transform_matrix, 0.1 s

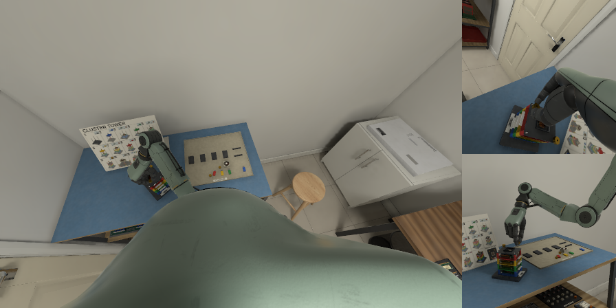R 479 336 199, 0 0 -100, -43 90 0, 4, tips 19 39 148, 21 70 151, 8 54 76, -13 52 67. Base. Camera 97 -14 941, 52 -11 -85, -20 -98 0
matrix: -0.903 -0.429 0.001 0.479 -0.429 0.903 -0.004 0.336 0.001 -0.004 -1.000 0.199; gripper: 0.004; thumb: 0.019 0.039 0.148; index: 0.021 0.070 0.151; middle: 0.008 0.054 0.076; ring: -0.013 0.052 0.067
base: 0.000 0.000 0.000

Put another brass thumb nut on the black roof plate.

matrix: -0.870 -0.493 0.003 0.475 -0.493 0.870 0.000 0.359 -0.002 -0.002 -1.000 0.179; gripper: 0.000; thumb: 0.021 0.052 0.145; index: 0.023 0.057 0.147
